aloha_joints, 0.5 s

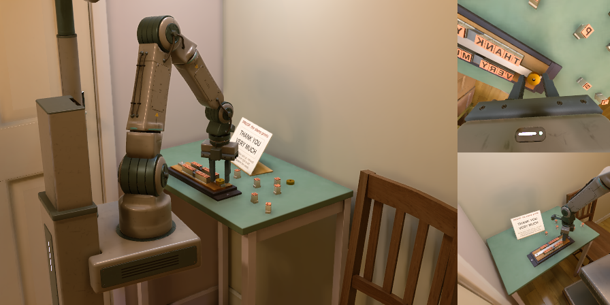R joints -52 18 -26 130 14 35 152, 384 181 50, 0 0 -100, 69 -72 0, 36. Torso joints 449. Base. Camera -496 -1549 843, 44 83 -34, 88 -47 0
[-0.915, 0.317, -0.455, 2.264, 0.241, 0.603, 2.657, 0.33, 0.449, 0.000, 0.000, 0.000]

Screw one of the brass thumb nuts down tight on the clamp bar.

[-0.778, 0.301, -0.296, 2.264, 0.149, 0.593, 2.052, 0.33, 0.449, 0.000, 0.000, 0.000]
